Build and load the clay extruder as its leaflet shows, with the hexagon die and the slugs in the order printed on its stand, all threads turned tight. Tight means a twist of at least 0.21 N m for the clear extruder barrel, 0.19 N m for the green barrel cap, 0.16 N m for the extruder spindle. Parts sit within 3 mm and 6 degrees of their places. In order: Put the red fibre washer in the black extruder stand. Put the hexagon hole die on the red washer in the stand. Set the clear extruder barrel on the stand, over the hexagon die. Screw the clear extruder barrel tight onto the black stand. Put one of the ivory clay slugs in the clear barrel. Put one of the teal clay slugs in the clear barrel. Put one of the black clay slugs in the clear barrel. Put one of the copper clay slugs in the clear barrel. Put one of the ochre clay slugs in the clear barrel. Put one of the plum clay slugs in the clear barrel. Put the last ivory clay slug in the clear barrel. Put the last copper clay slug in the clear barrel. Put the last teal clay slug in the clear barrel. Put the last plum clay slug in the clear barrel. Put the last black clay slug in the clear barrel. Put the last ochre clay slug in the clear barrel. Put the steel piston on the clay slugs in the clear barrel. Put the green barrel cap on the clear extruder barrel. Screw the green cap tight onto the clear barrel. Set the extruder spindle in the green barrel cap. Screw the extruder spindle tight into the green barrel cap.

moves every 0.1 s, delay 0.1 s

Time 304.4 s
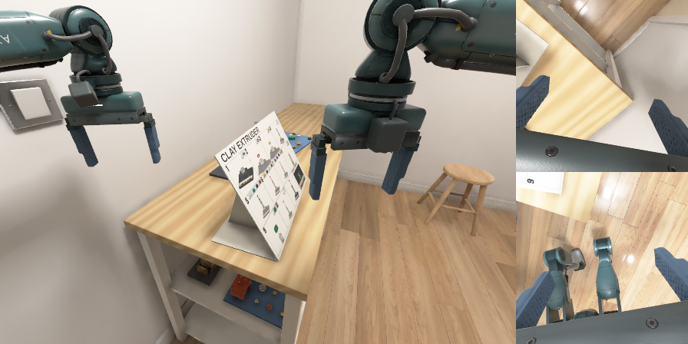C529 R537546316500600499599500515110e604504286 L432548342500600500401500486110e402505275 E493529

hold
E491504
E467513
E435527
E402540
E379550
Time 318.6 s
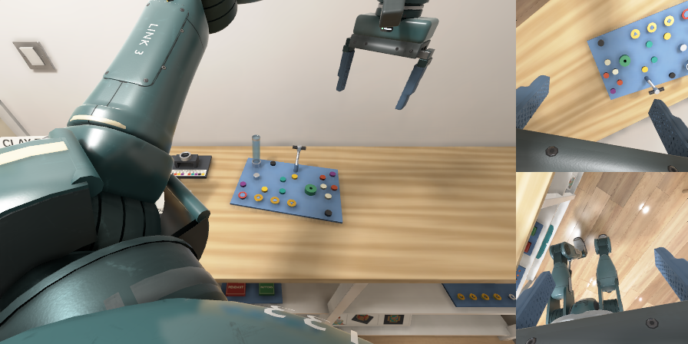C542 R595541254499600500571500430110e611499183 L553543353500600500429500570110e480500336 E546542

B515486500
B513488500
B510491500
B507493500
B505495500
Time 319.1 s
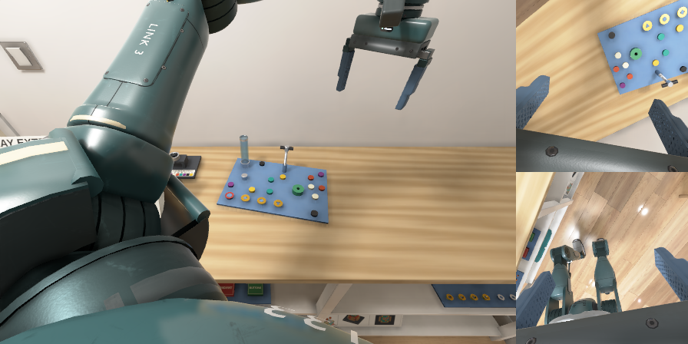C542 R595541254499600500571500430110e612499183 L553543353500600500429500570110e481500336 E546542

hold
hold
hold
hold
hold
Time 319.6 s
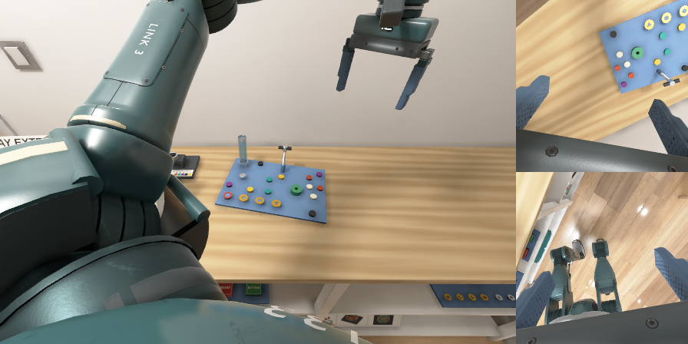C542 R595541254499600500571500430110e612499183 L553542353500600500429500570110e482500336 E546542

hold
B500503501
B500510503
B500517504
B501518504
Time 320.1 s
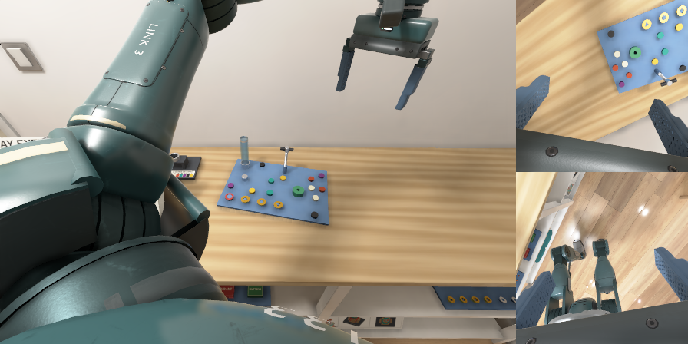C542 R595541254499600500571501430110e613499182 L553542353500600500429500570110e482500336 E546542

B501512503
hold
hold
hold
hold
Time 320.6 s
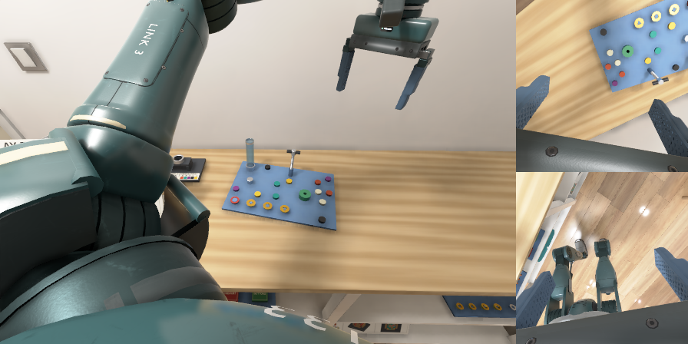C542 R595541254499600500571500430110e612499183 L553542353500600500429500570110e481500337 E546542

hold
hold
hold
L491509501500497500460
L481519503500494500460
L471528505500491500460
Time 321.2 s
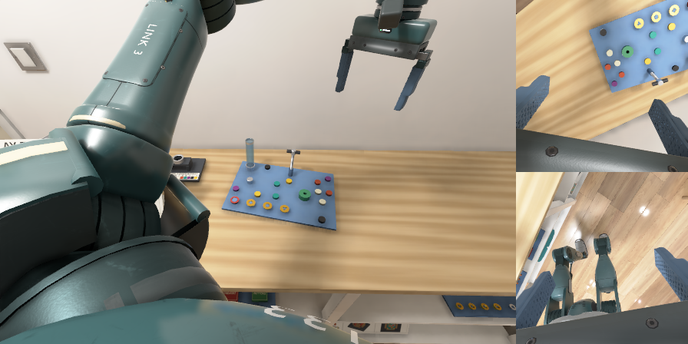C542 R595541254499600500571500430110e612499183 L551545353500600500427500568101e476501338 E546542

L465535506500489500460
L461539507500488500460
L460540507500488500463e459516507
L460540506500488500500e461516504
L460539506500488500500
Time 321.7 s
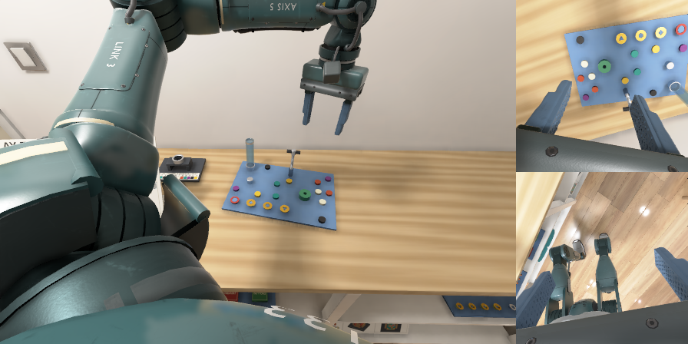C542 R595541254499600500571500430110e612499183 L530566356500600501414500551056e454510343 E546542

L460540506499488500500
L460540506499488500500e463530500
L460539507500488501500e463531497
L460540507500488501500e465531494
L460540506500487500500e464531490
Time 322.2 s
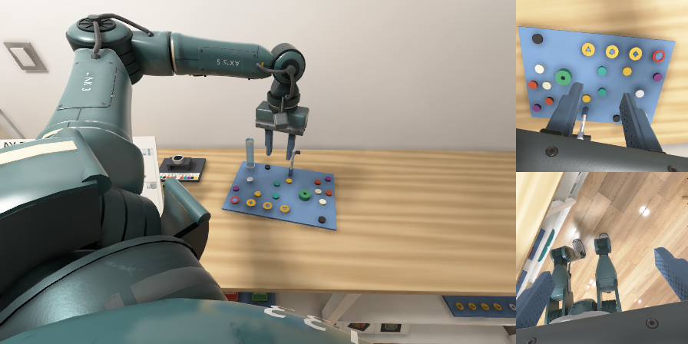C542 R595541254499600500571500430110e612499183 L508588359500600500404500529042e434526341 E546542

L460540507500487500500e466526487
L460540507500488500500e469521485
L461540506500488500500e472519485
L466540505500489500500
L473539504500491501500
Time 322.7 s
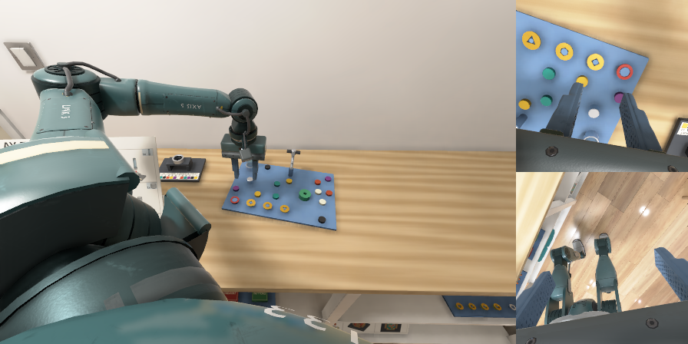C542 R595541254499600500571500430110e612499183 L488608362501600500400501508042e420536334 E546542

L484532502
L494522501
L499511501
hold
L500500500
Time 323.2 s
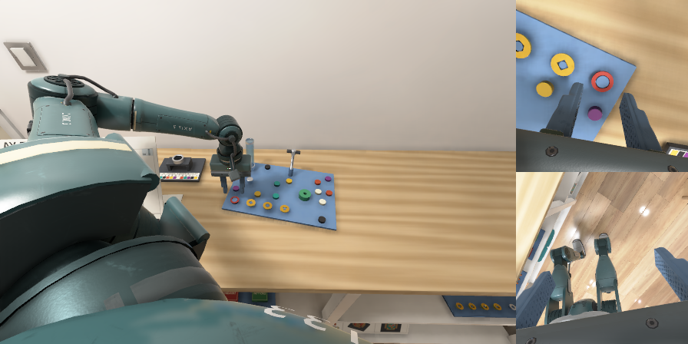C542 R595541254499600500571500430110e612499183 L480623363500600500400500500042e418539333 E546542

hold
L500501500
L500508500
L500516500
L500518500
Re500500501 L500516500e504505503
L500513500
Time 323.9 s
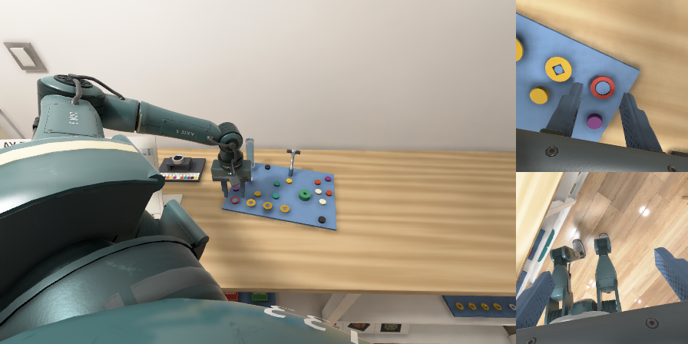C542 R595541254499600500571500430110e612499183 L480629363500600500400500500042e420539335 E546542

L500510500500499500479
L501505501
hold
hold
hold
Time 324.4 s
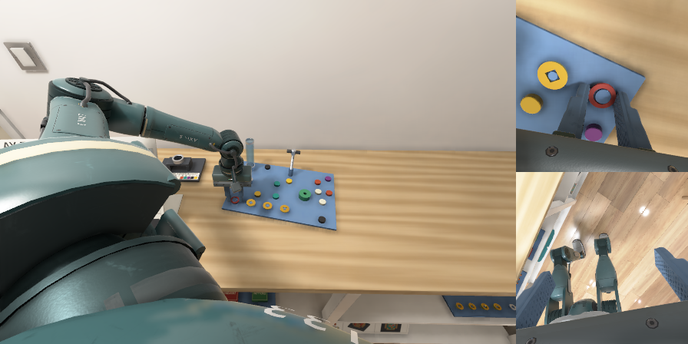C542 R595541254499600500571500430110e612499183 L480634363499600500400499499028e421541336 E546542

hold
L500498500
L499488500500500499490
L496477502500499500500
L484472512500492500500
L472473522500484500500
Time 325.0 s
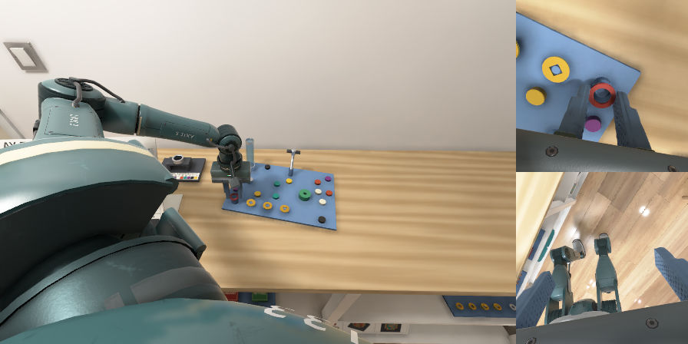C542 R595541254499600500571500430110e612499183 L479628363500600500400500498027e418540333 E546542

L463479528500479500500
L458484531500478500500
L457486532500477500500
L457487533500477501500
L457489533500477501500
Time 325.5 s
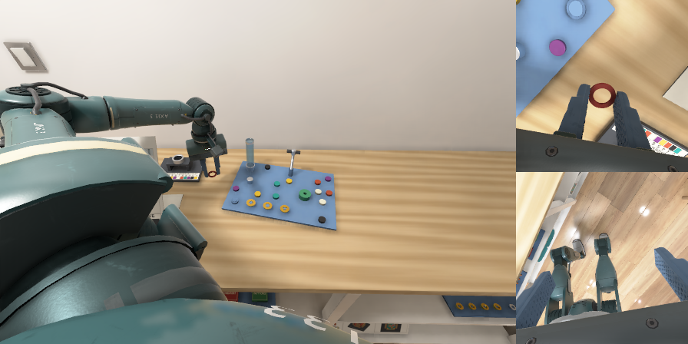C542 R595541254499600500571500430110e612499183 L458617378501600500408501461027e409541325 E546542

L456491533500476500500
L456493534500476500500
L456494534501477501500
L459497531501478501500
L465501527500480501500
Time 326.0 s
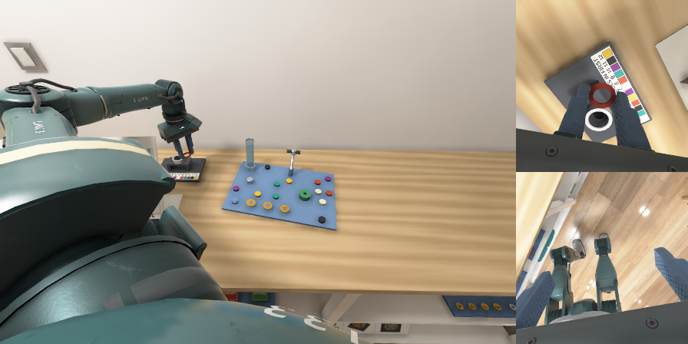C542 R595541254499600500571500430110e612499183 L433612396500600500435500424027e411540327 E546542

L478509518500488501500
L490514509
L497510503501500500500
L500504500
hold
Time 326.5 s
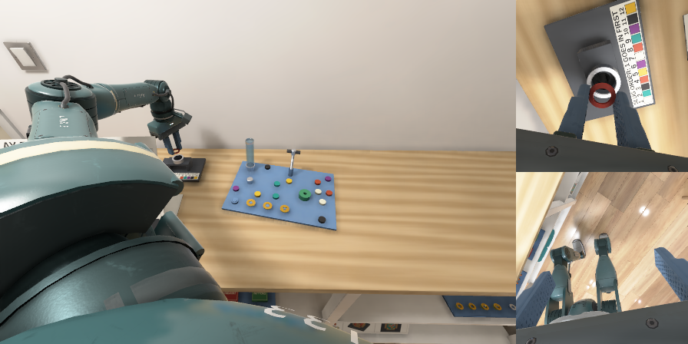C542 R595541254499600500571500430110e612499183 L422615404500600500451500413027e417540332 E546542

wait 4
L501500500
hold
hold
hold
L500508499
L500516498
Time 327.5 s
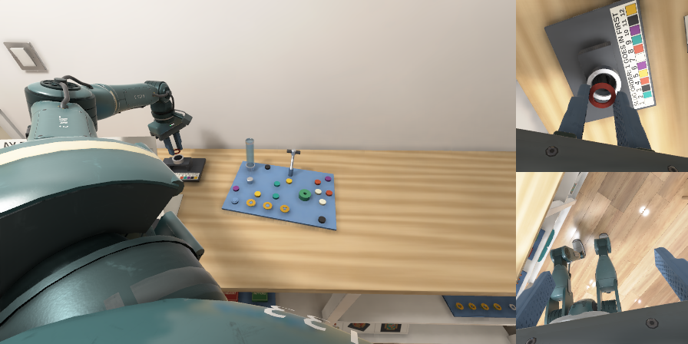C542 R595541254499600500571500430110e612499183 L422616404500600500451500413027e417541332 E546542

L499515499
L499510500
L499506500
L500502500500500500510
hold
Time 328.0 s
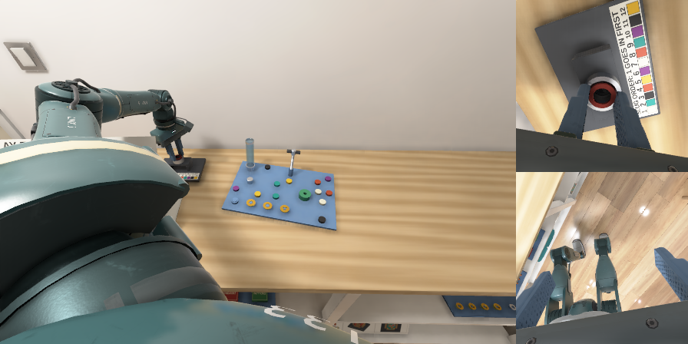C542 R595541254499600500571500430110e612499183 L422622404500600500451500413027e418541333 E546542

hold
hold
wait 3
L500498500500500500505
L503487498
L509478494
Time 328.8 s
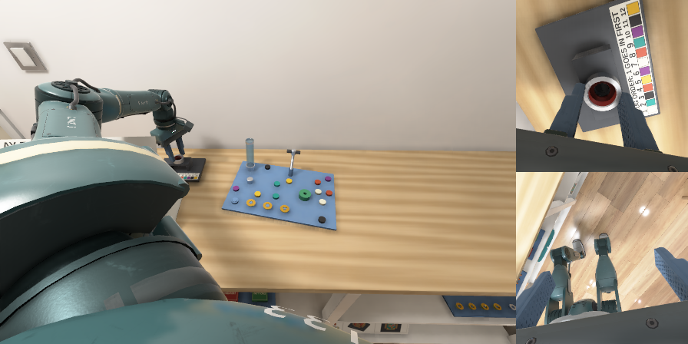C542 R595541254499600500571500430110e612499183 L422621403500600500451500413041e418541333 E546542

L526483484
L543494475
L551501471
L553503469
L553504469
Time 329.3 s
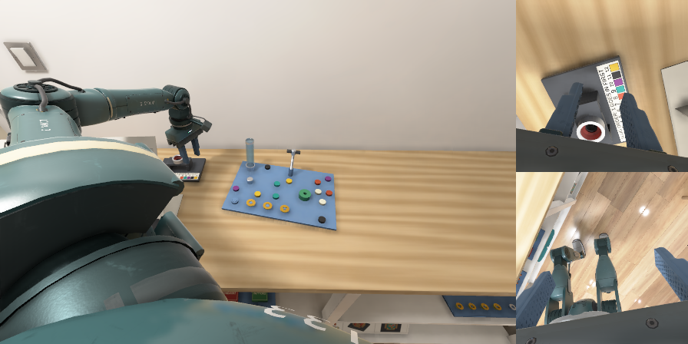C542 R595541254499600500571500430110e612499183 L442616392500600501451500413042e411540328 E546542

L553504469
L553504469
L553504469
L553504469
L553504469e524500518
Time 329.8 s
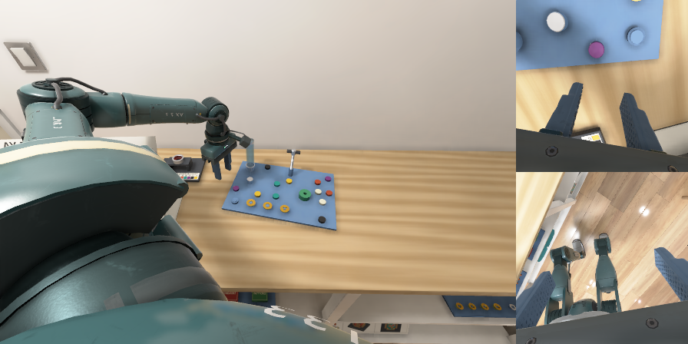C542 R595541254499600500571500430110e612499183 L473618376500600500451500413042e415540331 E546542

L553504469e529499520
L553504470500500500500e533499520
L549508472
L543512475
L526518484
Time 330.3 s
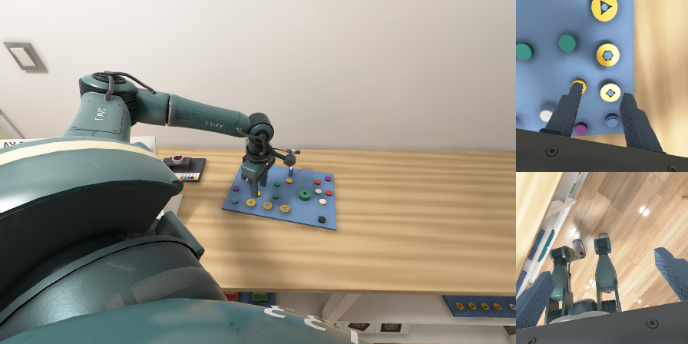C542 R595541254499600500571500430110e612499183 L504622359500600500451500413042e435541343 E546542

L511520494
L502513499
hold
hold
L500500500
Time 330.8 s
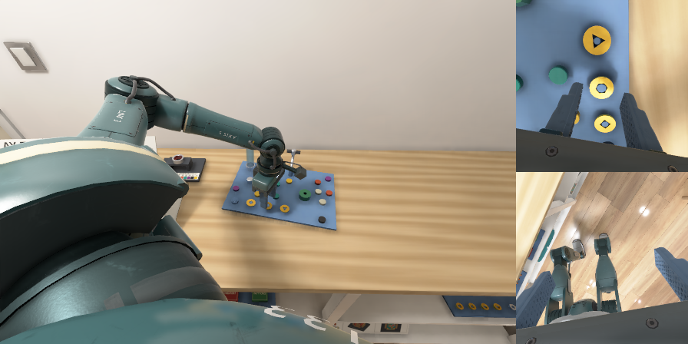C542 R595541254499600500571500430110e612499183 L506628357500600500451500413042e439543344 E546542

L500501500
L500507501
L500513501
L499513501
L500510500500500500479
L500506500
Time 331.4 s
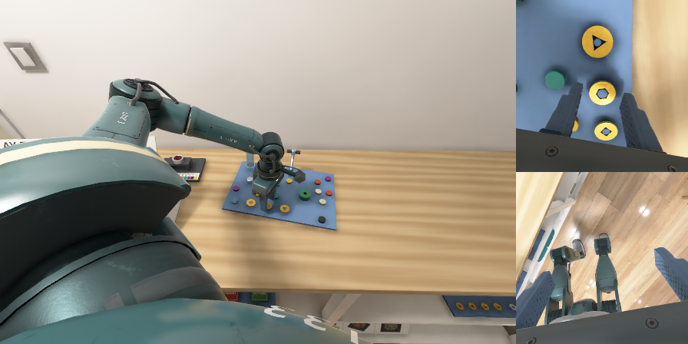C542 R595541254499600500571500430110e612499183 L506632358500600500451500413042e440544345 E546542

hold
L500500500
hold
hold
L500498500
L498486501500500500490
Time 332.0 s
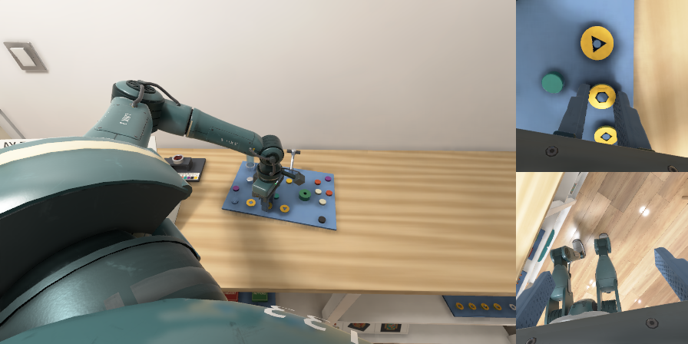C542 R595541254499600500571500430110e612499183 L506634358500600500451500413028e441545345 E546542

L494474504
L477475513500498500500
L460481523500497500500
L451487528499497500500
L448491530499496500500
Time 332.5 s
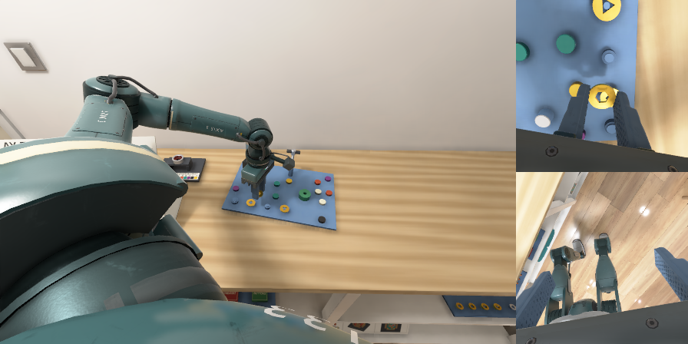C542 R595541254499600500571500430110e612499183 L494622365500600500453500412027e426541338 E546542

L447492531500496501500
L447493531501496501500
L448493531500496500500
L447493531500496500500
L447493531500496500500
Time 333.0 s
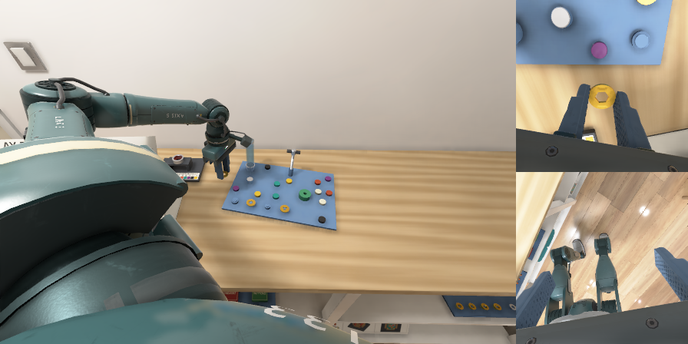C542 R595541254499600500571500430110e612499183 L467619379500600500459500409027e415540331 E546542

L447493530500496501500
L448493530501496501500
L448493531501496500500
L450495529500497500500
L455498526500497501500
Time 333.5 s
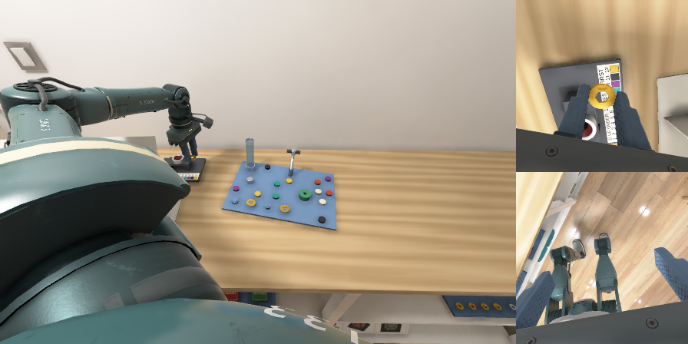C542 R595541254499600500571500430110e612499183 L434614397501600500467500405027e413540329 E546542

L470507518501498501500
L487514509
L496511504
L499504501
hold
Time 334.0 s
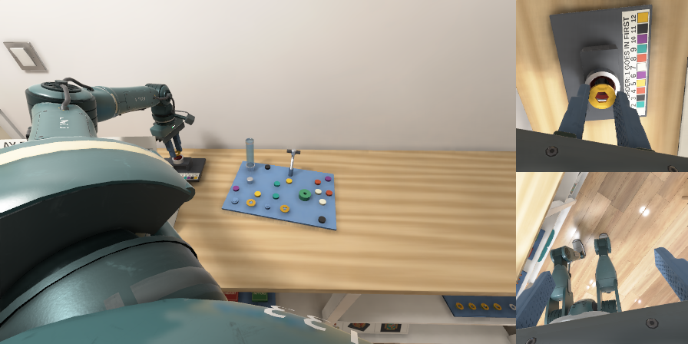C542 R595541254499600500571500430110e612499183 L422618404500600500469500405027e417541332 E546542

hold
L501505499500499500500
L501509499500498500500
L501510500
L501508500
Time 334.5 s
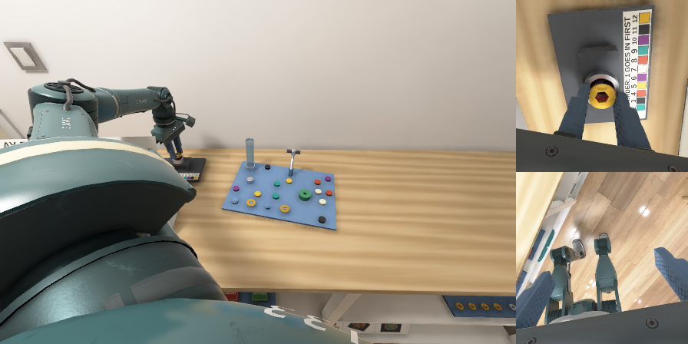C542 R595541254499600500571500430110e612499183 L422620403500600500471500404027e417542332 E546542

hold
L499501500500500500510
hold
hold
hold
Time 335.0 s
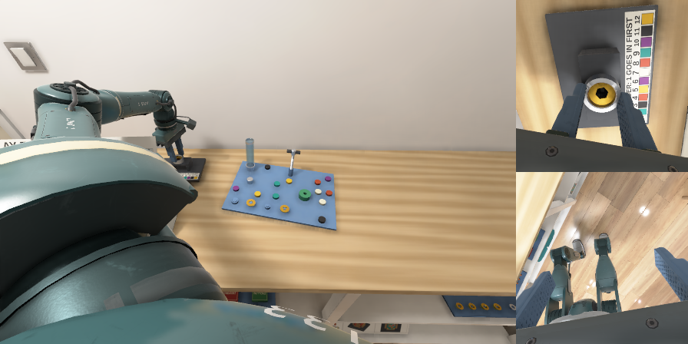C542 R595541254499600500571500430110e612499183 L422622403500600500471500404037e418542333 E546542

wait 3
L501498500500500500509
L504487500500499500500
L511475500500498500500
L530474500500494500500
L548477499500489500500
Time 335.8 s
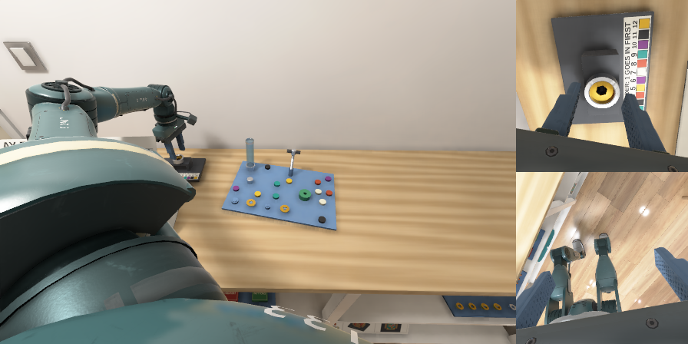C542 R595541254499600500571500430110e612499183 L426615403500600500474500404046e416541332 E546542

L557479499500487500500
L559480499499487500500
L559480499499487500500
L559480499500487500500
L558480499500487500500
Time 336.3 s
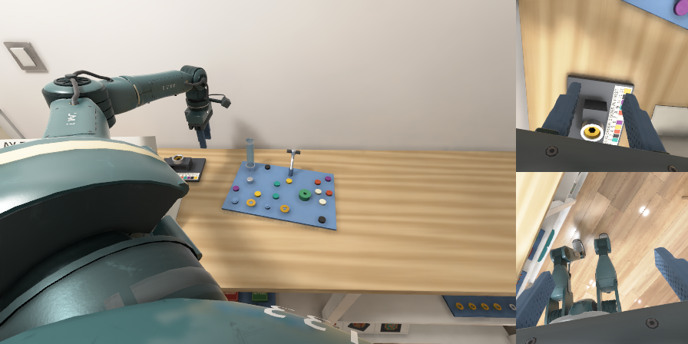C542 R595541254499600500571500430110e612499183 L455604404500600500495500400046e423540337 E546542

L558480499500487499500
Re500500500 L556482499500487500500e534493514
L551487500500488500500e535493513
L534501500500492500500
L516514500
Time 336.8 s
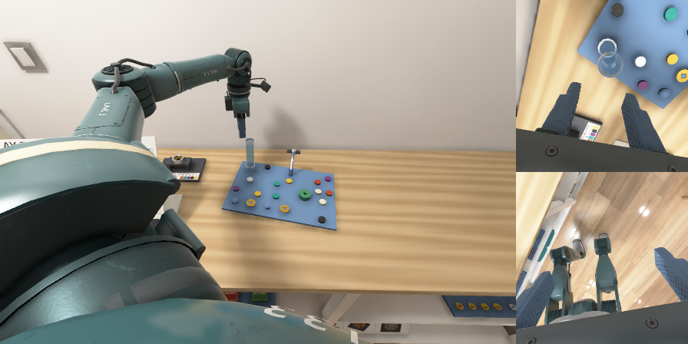C542 R595541254499600500571500430110e612499183 L488594404500600500521500402046e443538346 E546542

L505512500
L501504500
hold
hold
hold
hold
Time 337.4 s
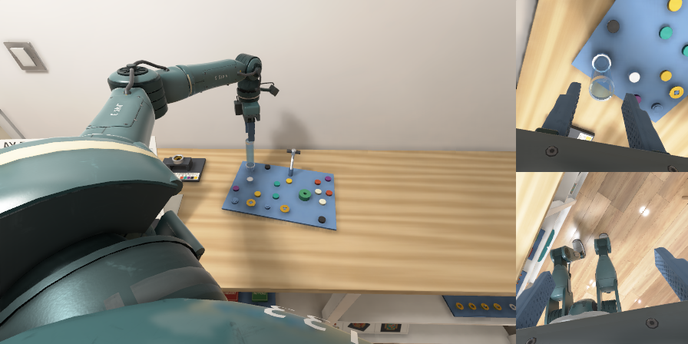C542 R595541254499600500571500430110e612499183 L490598404500600500522500403046e444539346 E546542

hold
L499500500
hold
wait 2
L500507500
L499515501
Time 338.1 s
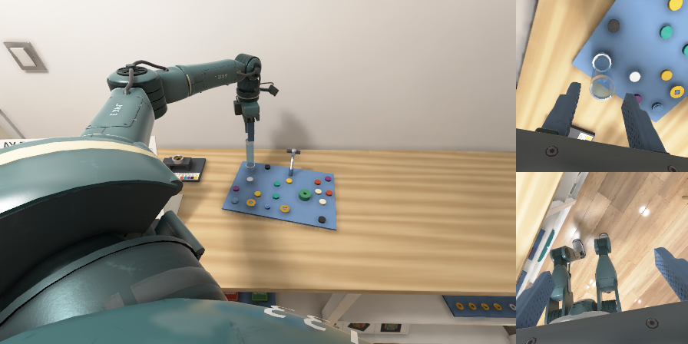C542 R595541254499600500571500430110e612499183 L490599404500600500522500403046e444539346 E546542

L499518501
L500517500
L501515499
L500513500500500500460
L500508500500500500460
